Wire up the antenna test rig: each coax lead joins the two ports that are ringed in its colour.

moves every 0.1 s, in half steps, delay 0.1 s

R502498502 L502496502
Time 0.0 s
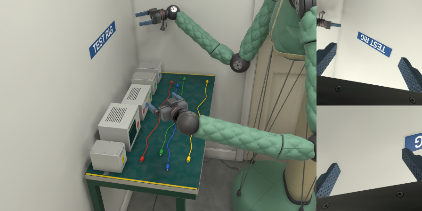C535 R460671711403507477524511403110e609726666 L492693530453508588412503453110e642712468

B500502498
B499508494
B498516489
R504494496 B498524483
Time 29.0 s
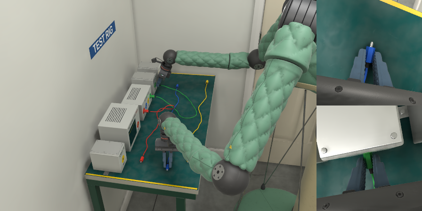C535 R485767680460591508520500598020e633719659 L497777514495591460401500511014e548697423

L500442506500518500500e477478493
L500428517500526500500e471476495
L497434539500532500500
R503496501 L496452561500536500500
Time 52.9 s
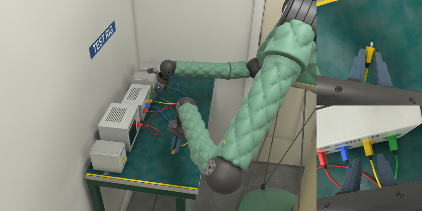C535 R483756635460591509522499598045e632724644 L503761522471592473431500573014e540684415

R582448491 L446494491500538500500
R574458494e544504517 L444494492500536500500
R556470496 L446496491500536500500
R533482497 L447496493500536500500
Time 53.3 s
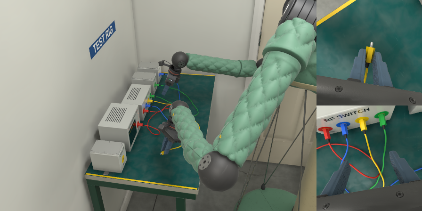C535 R500746632460591510522499598070e644726647 L490760520465592482454500589014e535675411

R516490499 L448496490500536500500
L446494491503538501500
L446494491503538501500
R503498501 L447496493500538500500
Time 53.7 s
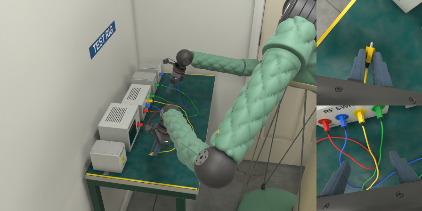C535 R502745632460591509522499598070e645726648 L478760518461592493480500598014e532668407

L446500495500536500500
L442506497500536500500e480478503
L440514504501534502500e477486512
L441520506501530502500
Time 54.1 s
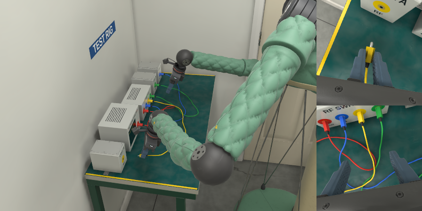C535 R502745632460591509522499598070e645726648 L465762517460592503508500600014e529663407

L454520507500522500500
L470514506500512500500
L489506504
L501500502500502500500
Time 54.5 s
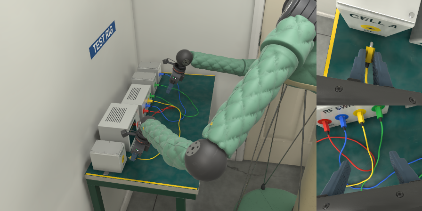C535 R502745632460591509522499598070e645726648 L456766518461592509521499598014e527663409

hold
hold
hold
hold
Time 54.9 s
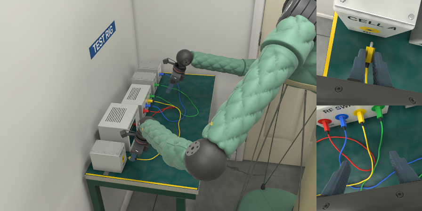C535 R502745632460591509522499598070e645726648 L456766518461592509522499598014e527663409

L503498501
R503498503
hold
hold
L503496501
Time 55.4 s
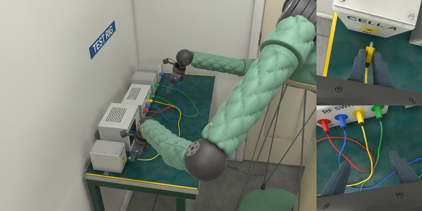C535 R502745632460591509522499598070e646726648 L456767518461592509522499598014e527663409

hold
L499496498
L491498492498500501500
L485498493
L482496498
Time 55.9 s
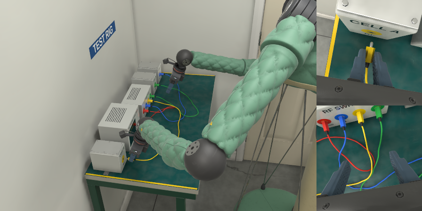C535 R502745632460591509522499598070e646726648 L454767517461592509522500598014e526663410

L484496501
L486496503
L489496504
L485496505
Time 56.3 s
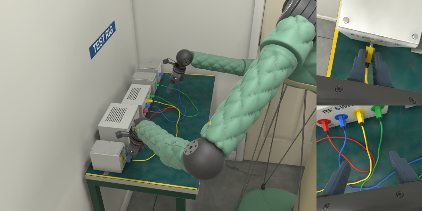C535 R502745632460591509522499598070e646726648 L451767518462592508522500598014e525664411

L480494505
L479496505
L479496505
hold
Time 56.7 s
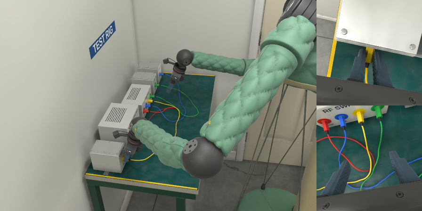C535 R503745632460591509522499598070e645726648 L449767518463593508522500598014e524664412

L489496504
L496496501
L503496501
L504496501
